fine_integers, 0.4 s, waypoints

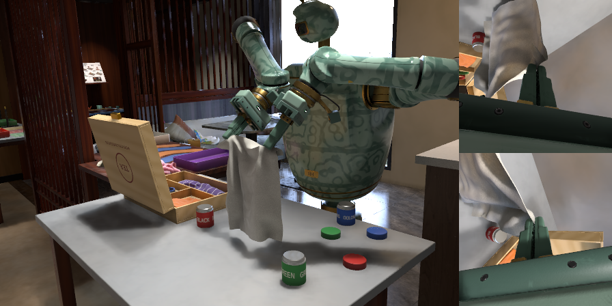R 552 51 271, 77 -8 -63, 62 -13 78, 2. L 561 213 271, 50 -33 -80, 80 53 28, 2. Base. Camera 1170 835 437, -61 -77 -21, -78 63 -5
55151,5087,27076,18193,15376,7834,163,56056,21313,27050,12734,21439,-373,171,0,0,0

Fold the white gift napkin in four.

55111,4847,26939,18192,15316,7787,0,55949,21256,26952,12723,21448,-377,0,-7,1,0
